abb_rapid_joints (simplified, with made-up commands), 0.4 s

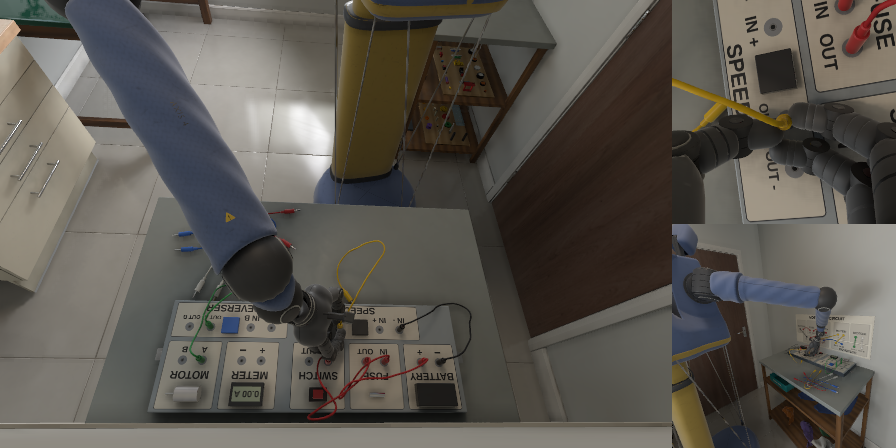R joints 74 54 -101 81 -52 16 144, 791 -385 49, 2 42 -91, 90 -40 -17, 0, tips 0 -12 160, 15 12 163, -15 -1 158. Torso joints 870. Base. Camera 961 -482 793, -49 17 -86, 21 97 8
MoveAbsJ [74.3,53.6,-101.5,80.9,-52.2,16.0,144.3], v10, fine, tool0;
g_MoveTo 0.0;
Set_thumb [0.0,-11.7,160.2];
Set_index [15.2,12.3,162.5];
Set_middle [-15.2,-0.7,157.7];
Set_torso [869.5];
Set_base [0.0,0.0,0.0];

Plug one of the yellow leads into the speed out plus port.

MoveAbsJ [76.5,50.7,-105.2,81.5,-54.7,8.6,144.4], v40, fine, tool0;
Set_thumb [0.0,7.8,146.7];
Set_index [15.2,-7.1,151.3];
Set_middle [-15.2,-8.2,151.8];
